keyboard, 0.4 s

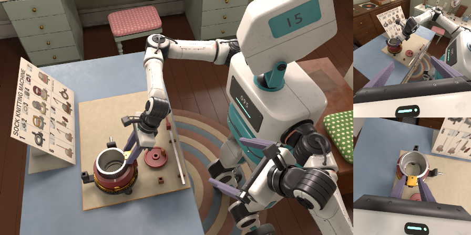R -189 983 586, -46 88 -12, -24 1 97, 43. L 128 730 410, -48 64 60, 63 -22 75, 128. Base. Camera 1161, -1 79 61, 100 2 0

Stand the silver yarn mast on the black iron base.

R> d5 r10 w2
